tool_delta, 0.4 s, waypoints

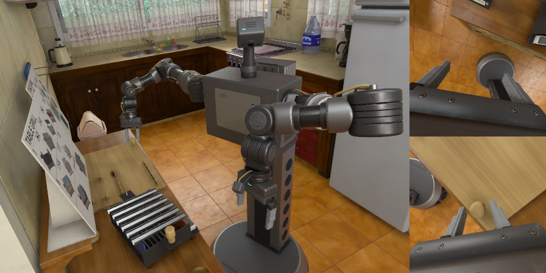R -471 730 1461, -1 94 -33, -100 1 5, 49. L 96 581 639, -7 100 -1, -56 -3 83, 110. Base. Camera 785, -4 45 89, 100 8 0

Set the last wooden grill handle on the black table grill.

R498500511500500500500 L500500500 B500500500
